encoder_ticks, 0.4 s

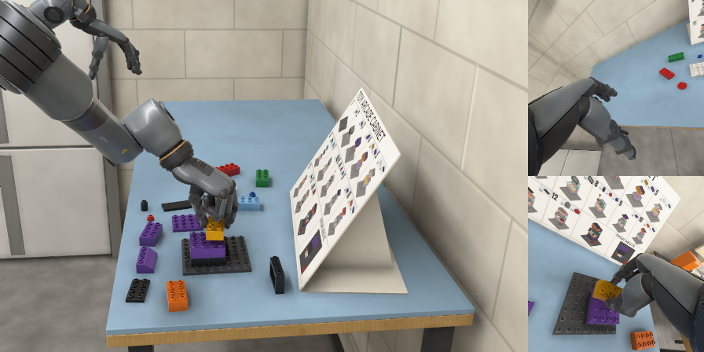R joints 9 82 -56 115 14 -62 119, 458 -427 83, 4 1 -100, 64 -77 2, 13, tips 18 26 124, 25 66 125, 6 45 64, -14 43 56. L joints 17 23 -31 123 6 -95 41, 528 121 248, 0 0 -100, -100 0 0, 96, tips 17 13 122, 29 -106 123, 6 -107 125, -18 -107 121. Torso joints 794. Base. Camera -115 -1295 617, 57 72 -39, 79 -61 2
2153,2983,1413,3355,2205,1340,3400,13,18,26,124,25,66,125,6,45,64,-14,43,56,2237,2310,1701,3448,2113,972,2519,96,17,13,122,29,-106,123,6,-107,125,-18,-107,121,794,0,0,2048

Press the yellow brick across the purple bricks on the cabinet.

2144,3008,1404,3345,2189,1422,3340,1,26,66,105,22,26,103,6,45,64,-13,43,56,2237,2310,1701,3448,2113,972,2519,96,17,13,122,29,-106,123,6,-107,125,-18,-107,121,794,0,0,2048
